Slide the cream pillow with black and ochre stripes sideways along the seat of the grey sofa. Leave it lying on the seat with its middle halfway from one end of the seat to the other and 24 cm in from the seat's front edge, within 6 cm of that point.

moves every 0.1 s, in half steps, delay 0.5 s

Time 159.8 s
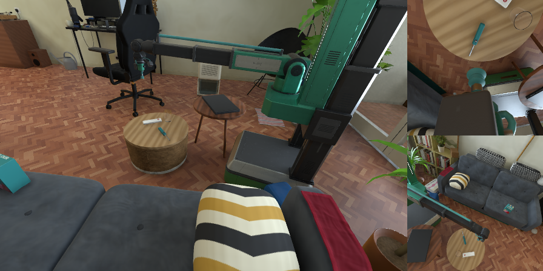C535 R408601545500600500536500593040e433553541

hold
R504500493
R514500483
R521502473
R527502468499498499500
R538502454
R551502435500498497500
R561502422500498497500
R564504420499498496500
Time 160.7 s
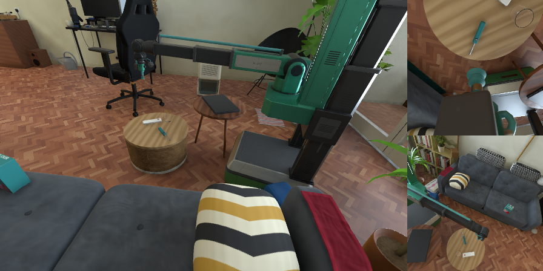C535 R411601542500600500536500593040e435553538

R565504418
R568504415497496497500
R570502414499496496500
R567502417499498496500
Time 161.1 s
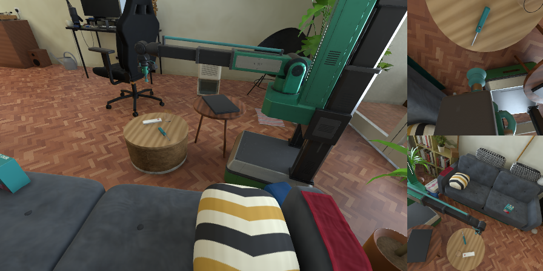C535 R421602529502600500534500594040e445554526

R565502418499498496500
R567502417499496496500
R567502417
R567504417497496497500
